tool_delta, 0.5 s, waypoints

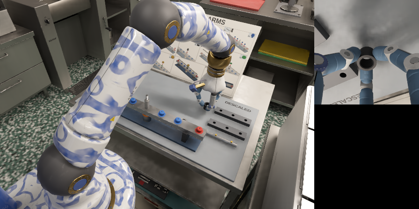R 211 559 601, 1 100 0, 2 0 100, 19, tips 0 -17 146, 16 8 146, -15 9 146. Base. Camera 598, 2 68 73, 100 -3 0

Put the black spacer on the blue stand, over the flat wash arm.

R647454388500500541485t500509496i489494494m512493494 B500500500
